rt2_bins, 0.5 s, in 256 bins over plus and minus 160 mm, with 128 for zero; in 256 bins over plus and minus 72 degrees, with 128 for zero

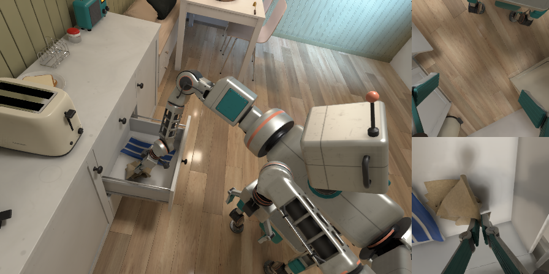R 583 -661 439, 40 -29 -87, 70 71 8, 6. L 489 -79 835, 0 0 -100, 0 100 0, 144. Camera 878 -5 1572, -51 -43 -75, -77 61 17

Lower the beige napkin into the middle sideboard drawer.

0 153 152 86 137 120 128 198 128 128 128 128 128 128 0
